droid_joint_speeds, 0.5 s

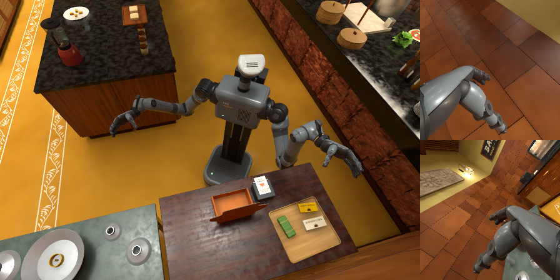R joints -4 25 45 127 70 -45 67, 505 -495 478, 76 63 14, 63 -77 7, 96, tips 17 -13 122, 29 106 123, 6 107 125, -18 107 121. L joints 27 28 32 143 -11 -82 97, 413 496 662, 99 10 12, 12 -99 -12, 96, tips 17 13 122, 29 -106 123, 6 -107 125, -18 -107 121. Torso joints 728. Base. Camera 934 151 1419, -49 -19 -85, -38 92 2

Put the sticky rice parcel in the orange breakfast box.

[0.00, 0.00, 0.00, 0.00, 0.00, 0.00, 0.00, 0.00, 0.000, 0.000, 0.000, 0.000, 0.000, 0.000, 0.000, 0.000, 0.000, 0.000, 0.000, 0.000, 0.00, 0.00, 0.00, 0.00, 0.00, 0.00, 0.00, 0.00, 0.000, 0.000, 0.000, 0.000, 0.000, 0.000, 0.000, 0.000, 0.000, 0.000, 0.000, 0.000, 0.000, 0.000, 0.000, 0.553]
